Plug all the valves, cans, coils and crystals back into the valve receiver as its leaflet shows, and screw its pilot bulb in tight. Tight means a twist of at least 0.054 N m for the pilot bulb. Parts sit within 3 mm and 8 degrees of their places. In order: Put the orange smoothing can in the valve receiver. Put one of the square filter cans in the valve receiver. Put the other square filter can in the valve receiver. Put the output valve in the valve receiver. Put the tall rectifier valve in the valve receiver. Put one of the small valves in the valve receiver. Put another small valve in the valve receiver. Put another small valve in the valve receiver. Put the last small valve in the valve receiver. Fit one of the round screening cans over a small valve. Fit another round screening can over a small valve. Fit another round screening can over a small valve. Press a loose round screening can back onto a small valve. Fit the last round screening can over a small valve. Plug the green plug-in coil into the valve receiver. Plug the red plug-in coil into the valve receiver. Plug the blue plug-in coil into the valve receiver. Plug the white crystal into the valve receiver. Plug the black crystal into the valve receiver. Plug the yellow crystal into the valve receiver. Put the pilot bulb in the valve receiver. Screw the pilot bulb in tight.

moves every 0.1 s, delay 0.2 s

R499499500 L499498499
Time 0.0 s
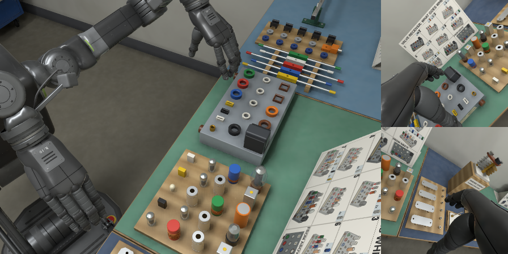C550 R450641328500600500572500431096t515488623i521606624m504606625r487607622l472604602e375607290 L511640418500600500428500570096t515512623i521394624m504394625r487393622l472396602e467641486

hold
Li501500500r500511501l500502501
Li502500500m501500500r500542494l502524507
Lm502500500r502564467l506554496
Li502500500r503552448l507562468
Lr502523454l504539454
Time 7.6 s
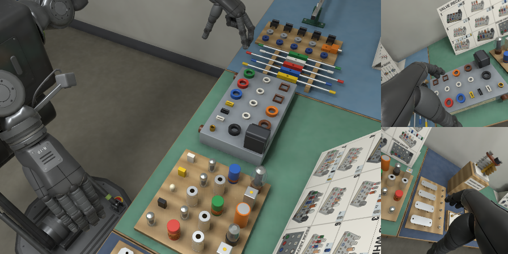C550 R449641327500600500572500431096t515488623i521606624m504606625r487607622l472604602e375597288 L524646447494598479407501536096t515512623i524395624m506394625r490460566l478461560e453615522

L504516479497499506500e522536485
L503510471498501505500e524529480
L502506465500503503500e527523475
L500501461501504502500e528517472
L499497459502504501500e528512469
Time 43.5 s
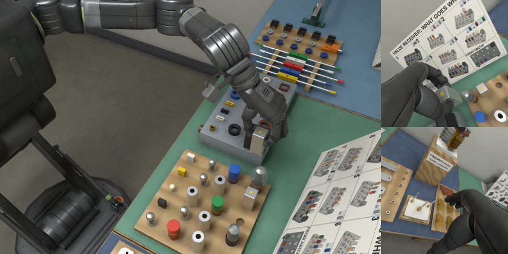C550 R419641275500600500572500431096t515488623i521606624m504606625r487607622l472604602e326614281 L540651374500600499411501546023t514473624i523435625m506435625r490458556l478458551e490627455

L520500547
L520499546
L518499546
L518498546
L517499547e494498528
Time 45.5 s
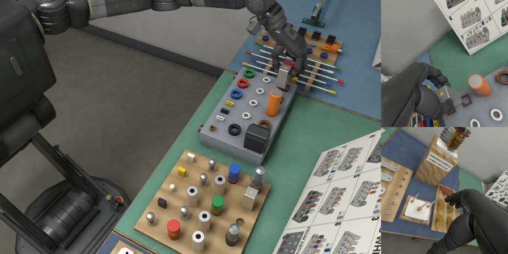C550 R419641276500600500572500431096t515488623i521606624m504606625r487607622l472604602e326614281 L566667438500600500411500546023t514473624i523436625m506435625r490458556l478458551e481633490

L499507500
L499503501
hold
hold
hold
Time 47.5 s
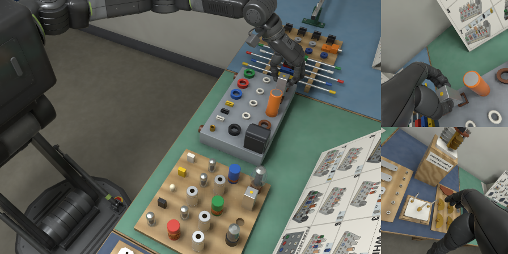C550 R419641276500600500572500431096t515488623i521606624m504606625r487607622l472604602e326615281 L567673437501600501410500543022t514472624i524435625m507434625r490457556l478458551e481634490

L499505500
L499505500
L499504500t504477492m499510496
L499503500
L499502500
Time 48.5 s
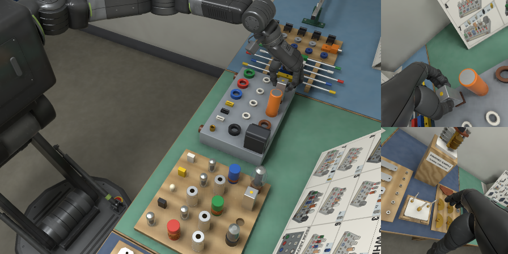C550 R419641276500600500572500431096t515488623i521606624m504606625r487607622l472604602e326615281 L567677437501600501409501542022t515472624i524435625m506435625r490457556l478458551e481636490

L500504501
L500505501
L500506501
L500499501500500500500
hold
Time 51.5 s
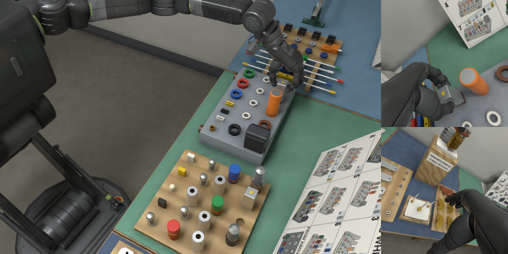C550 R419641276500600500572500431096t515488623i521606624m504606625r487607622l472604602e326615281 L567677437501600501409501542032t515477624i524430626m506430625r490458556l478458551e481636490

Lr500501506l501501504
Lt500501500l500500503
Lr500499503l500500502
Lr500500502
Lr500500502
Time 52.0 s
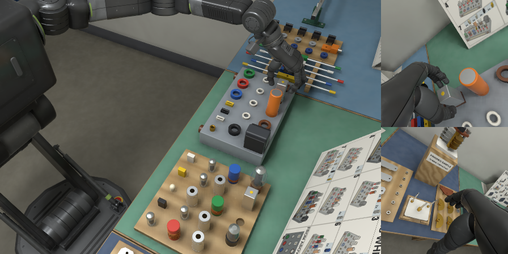C550 R419641276500600500572500431096t515488623i521606624m504606625r487607622l472604602e326615281 L567677437501600501409501542046t515484624i524422626m506423625r490459564l478460557e481636490

L499497500l500500501
L499493500r500500501
L499488500
L499483499l501501501
L499480500
L500476500
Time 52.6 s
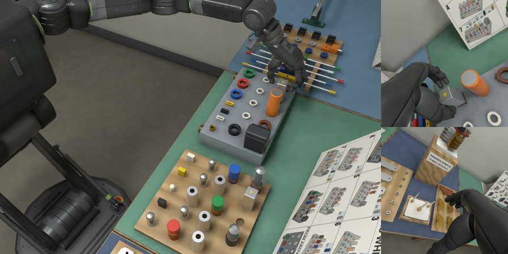C550 R419641276500600500572500431096t515488623i521606624m504606625r487607622l472604602e326615281 L567674437501600501409501542046t515484624i524422626m506423625r490460566l478460559e481635490

L500476501
L500479500
L499485500
L499491500
hold
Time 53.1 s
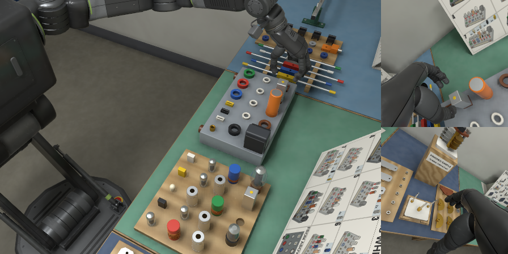C550 R419641276500600500572500431096t515488623i521606624m504606625r487607622l472604602e326615281 L567664437501600501409501542046t515484624i524422626m506423625r490460566l479461559e482632489

hold
L497499493501500500500i500501499
L494499486502500499500
L491499478503500499500
L489500475504500498500
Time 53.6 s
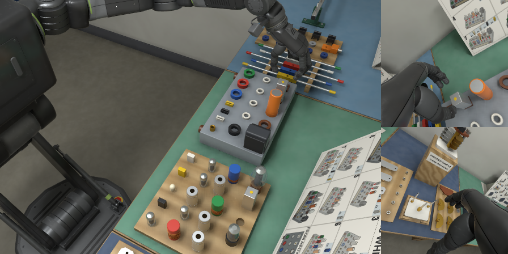C550 R419641276500600500572500431096t515488623i521606624m504606625r487607622l472604602e326615281 L566663435501600502409500542046t515484624i524423625m506423625r490460566l479461559e482632488

L487499469504501498500
L485499464504501498500
L483498459505501498500e508497480
L483499457506500497500
L482498455506501497500
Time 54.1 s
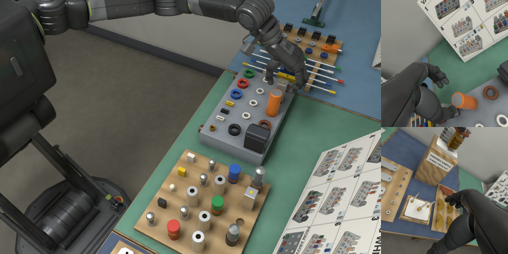C550 R419641276500600500572500431096t515488623i521606624m504606625r487607622l472604602e326615281 L560663420504599509410500543046t515484624i524423625m506423625r490460566l479461559e485632481

L482499455506501497500
L482498454506501497500
L482499453506501497500
L481499453505501498500
L481499454505501498500e504495460
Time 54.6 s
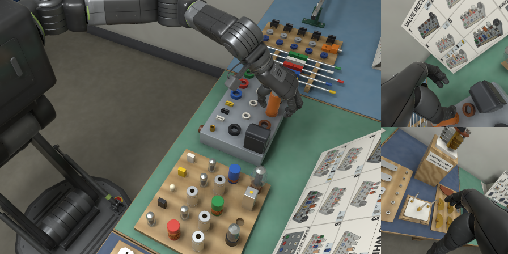C550 R419641276500600500572500431096t515488623i521606624m504606625r487607622l472604602e326615281 L552663397510598519410500544046t515484624i524423625m506423625r490460566l479461559e489632466

L482499455506501497500e502493459
L483498455506501497500
L482499455506501497500
L482498456505501497500
L482499457506501496500
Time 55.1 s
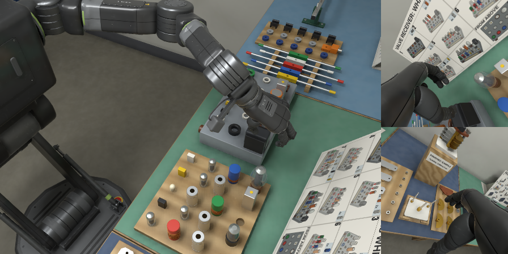C550 R419641276500600500572500431096t515488623i521606624m504606625r487607622l472604602e326615281 L544663375514595529411499546046t515484624i524423625m506423625r490460566l479461559e489630445

L483500459506501496500
L484506464505500497500
L487513470503500498500
L491522479e491506477
L496527489
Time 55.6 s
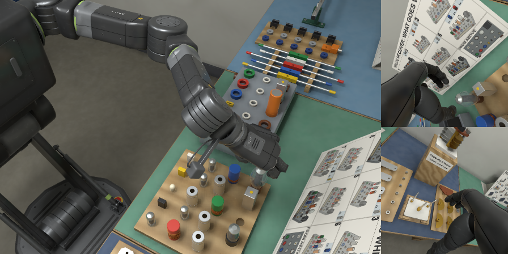C550 R419641275500600500572500431096t515488623i521606624m504606625r487607622l472604602e326615281 L536665356519591537411500546046t515484624i524423625m506423625r490460566l479461559e485629424

L499527497500500500500
L500524501
L500517502
L500512502
L500506501
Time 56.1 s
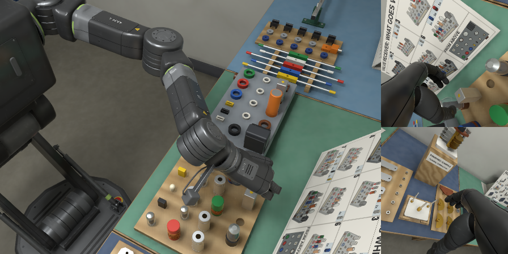C550 R419641276500600500572500431096t515488623i521606624m504606625r487607622l472604602e326614281 L536677352519591538411499546046t515484624i524423625m506423625r490460566l479461559e483634421

hold
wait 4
L500499503
hold
hold
hold
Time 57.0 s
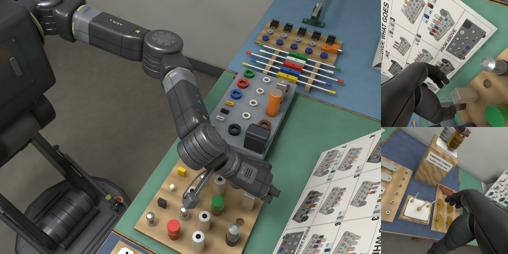C550 R419641275500600500572500431096t515488623i521606624m504606625r487607622l472604602e326614281 L536679353519591538411500546046t515484624i524423625m506423625r490460566l479461559e483635422

L500503502
L499507501
L499512502
L499513502
L500515502
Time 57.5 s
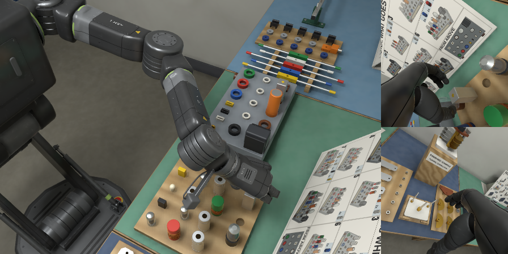C550 R419641275500600500572500431096t515488623i521606624m504606625r487607622l472604602e326614281 L536682353519591538411500546046t515484624i524423625m506423625r490460566l479461559e483637422

L500515501
L499514501
L499510501
L499505501
hold
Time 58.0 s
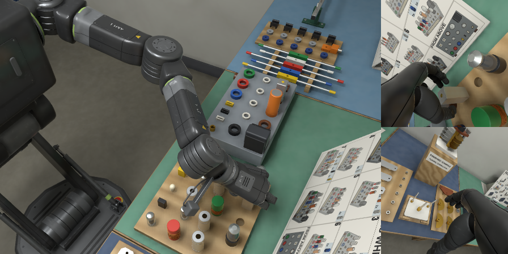C550 R419641275500600500572500431096t515488623i521606624m504606625r487607622l472604602e326614281 L536689353519591538411499546046t515484624i524423625m506423625r490460566l479461559e482640421

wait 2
Lt500497500i500502500m500503500
Lt500495500i500504500m500505500
Lt500495500m500505500
Lt500495500i500504500m500505500
Lt500496500i500504500m500505500
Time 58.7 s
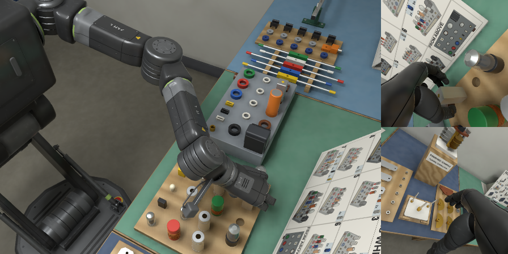C550 R419641275500600500572500431096t515488623i521606624m504606625r487607622l472604602e326614281 L536690353519591538411500546040t515481624i524426625m506426625r490460566l479461559e482641421

Lt500496500m500505500
Lt500496500i500504500m500505500
Lt500496500i500504500m500505500
Lt500495500m500505500
Lt499500500i500504501m500500499
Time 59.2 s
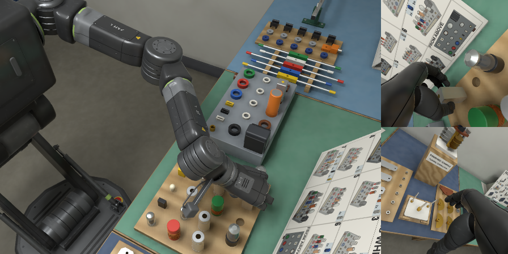C550 R419641275500600500572500431096t515488623i521606624m504606625r487607622l472604602e326614281 L536690353519591538411500546028t515475625i524431625m506433625r490460566l479461559e482641421

Li500504500
Lt500497499i499500500m500502499
Lt501487497i499502499m500507499r500500499l500500499
Lt502479494i499506498m500510497r500500497l500500497
Lt502475492i499511496m499513495l501500497
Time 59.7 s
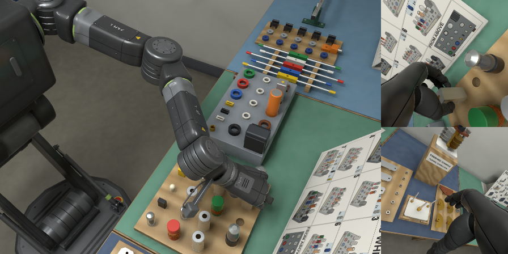C550 R419641275500600500572500431096t515488623i521606624m504606625r487607622l472604602e326614281 L536690353519591538411500546026t515475625i524434626m506434625r490460566l479461559e482641421

Lr500500497
L500497501r500500497l501499498
L500494501l500500498
L499490501r500500497l500500498
L499487501i499510497r500500497l500500498
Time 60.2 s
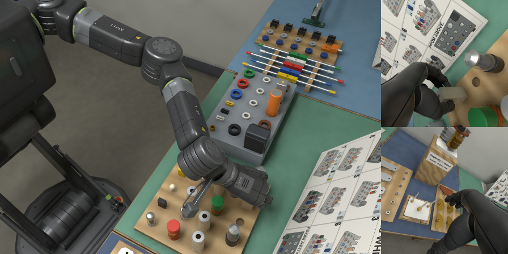C550 R419641275500600500572500431096t515488623i521606624m504606625r487607622l472604602e326614281 L536690353519591538411500546023t515472624i524435625m506435625r490460562l479460556e482640421

L499484502
L500480502r500499497l500499498e503488501
L499477502
L500473501
L500470501r500499499l500499499
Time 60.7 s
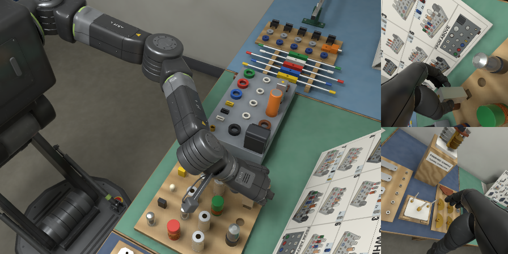C550 R419641275500600500572500431096t515488623i521606624m504606625r487607622l472604602e326615281 L535683353519591537411500546023t516472624i524435625m506435625r490459558l479460553e483636422

L500466501
L499464501
L499460502m500513495r500499499l500499499
L501458506
L505456512e502476506
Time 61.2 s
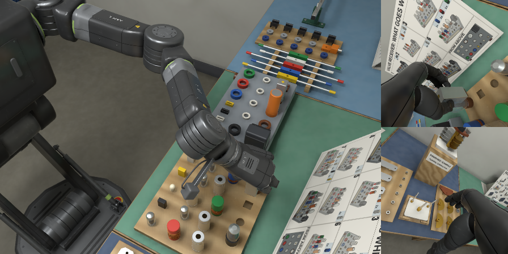C550 R419641275500600500572500431096t515488623i521606624m504606625r487607622l472604602e326615281 L535667353519591537411500546023t516472624i524435625m506435625r490458557l478459551e484629421

L510463523
L515475535
L517490544
L517497548
L517500547
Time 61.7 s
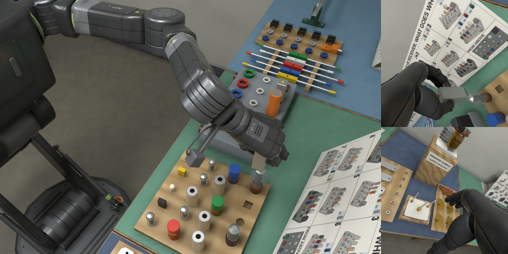C550 R419641275500600500572500431096t515488623i521606624m504606625r487607622l472604602e326614281 L540651362519591537411500546023t516472624i524435625m507435625r490458556l478458551e487622431

L517500546e506502540
L517499545
L517498547
L518499548
L519499549
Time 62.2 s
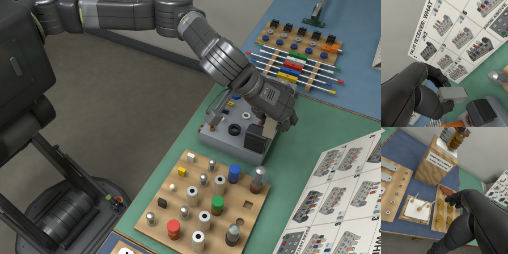C550 R419641275500600500572500431096t515488623i521606624m504606625r487607622l472604602e326614281 L548651385519591537411500546023t516472624i524435625m507435625r490458556l478458551e490624451

L518500548
L518500546
L517500546t502478493m499514494r499499500e495499532
L516499545
L515498546
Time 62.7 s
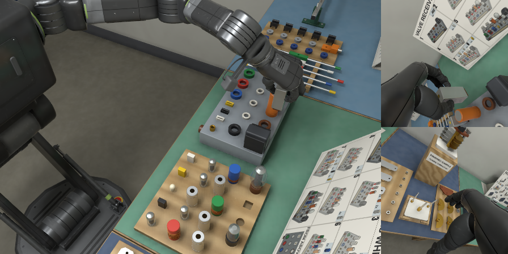C550 R419641276500600500572500431096t515488623i521606624m504606625r487607622l472604602e326614281 L557651407519591537411500546022t516472624i524435625m507435625r490458556l478458551e489625468

L515499545
L517498547
L517498547
L516499546
L514499543
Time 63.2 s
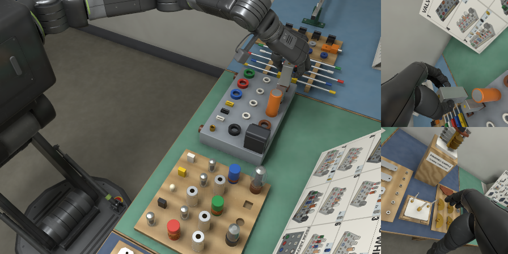C550 R419641276500600500572500431096t515488623i521606624m504606625r487607622l472604602e326614281 L566651430519591537411500546022t516472624i524435625m507435625r490457556l478458551e485625481

L513503538
L511512531
L507521522
L502527511e496506510
L500527504
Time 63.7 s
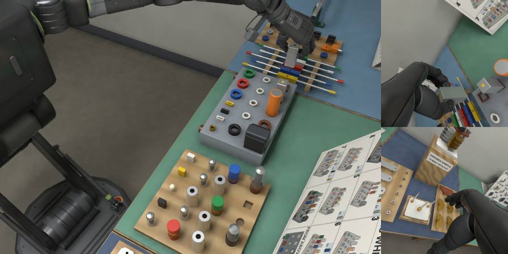C550 R419641276500600500572500431096t515488623i521606624m504606625r487607622l472604602e326614281 L572655448519591537411499546022t516472624i524435625m507435625r490457556l478458551e482627488

L500525500
L500520499
L499518500
L498515500
L498511501
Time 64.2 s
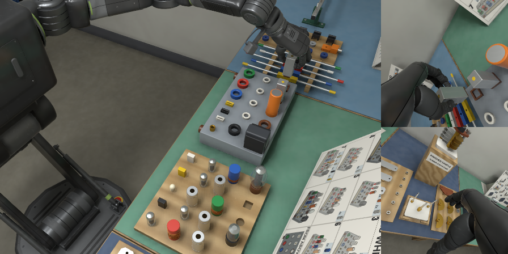C550 R419641276500600500572500431096t515488623i521606624m504606625r487607622l472604602e326615281 L573667450519591537411500546022t516472624i524435625m507435625r490457556l478458551e481631490

L499507500
hold
L499500500
hold
hold
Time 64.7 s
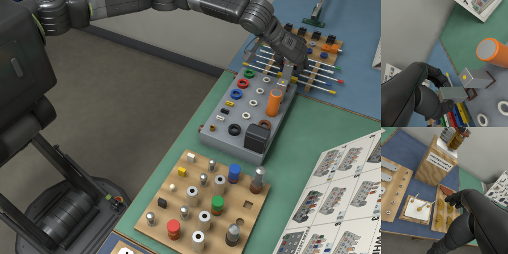C550 R419641276500600500572500431096t515488623i521606624m504606625r487607622l472604602e326615281 L573672450519591537411500546022t516472624i524435625m507435625r490457556l478458551e481632490

hold
hold
L499499499
L498499498
Li498509498m498514493
L499498500
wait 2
L499500499500501500500
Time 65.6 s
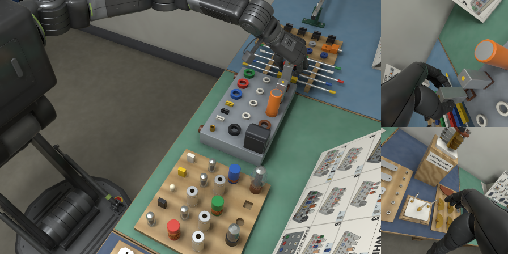C550 R419641276500600500572500431096t515488623i521606624m504606625r487607622l472604602e326615281 L573672450519591537411500546022t516473624i523434625m505436625r490457556l478458551e481632490

L500502499501503501500
L501504499501504502500
L501505499501504502500t500478493
L501505499501504502500
L500504499
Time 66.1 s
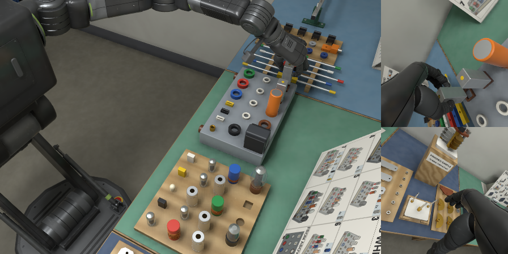C550 R419641276500600500572500431096t515488623i521606624m504606625r487607622l472604602e326615281 L573673450519591538413498549022t516473624i523434625m505436624r490457556l478458551e482632489

L500503500500502501500
L499503501500501500500
L499502500
L499501500
L499501500t499478493
